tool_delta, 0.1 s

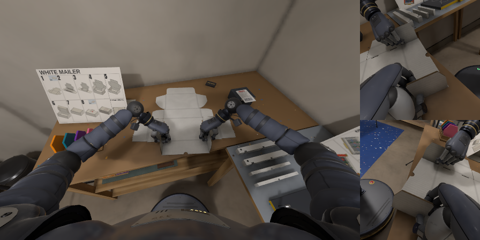R 143 572 306, 2 94 -34, -100 0 -5, 0, tips 18 37 106, 19 51 108, 7 45 63, -10 42 56, -22 42 51. L -91 571 294, 2 94 -34, -100 0 -5, 0, tips 18 -37 106, 19 -51 108, 7 -45 63, -10 -43 56, -22 -42 51. Base. Head 1 52. Camera 586, 0 79 62, 100 0 0

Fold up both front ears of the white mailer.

R500499500500500500501t500502499i500497499m500500500r500500501l500500500 L500500500500500500501t500498499i501503498m500501501r500501500l500500500 B500500500
